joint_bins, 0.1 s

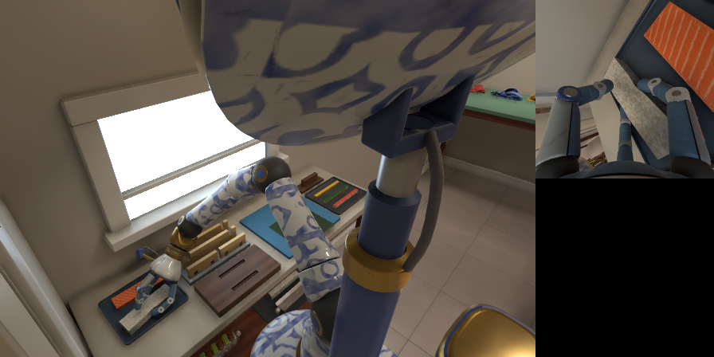R joints 16 56 39 96 29 46 61, 492 283 36, -22 76 -61, 17 -59 -79, 40, tips 0 -27 146, 24 15 147, -24 15 147. Torso joints 534. Base. Camera -149 341 798, 67 -52 -54, -62 -78 -1

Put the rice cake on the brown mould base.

129 122 129 129 129 132 131 46 128 128 128 127 128 127 128 128 128 128 128 128 128
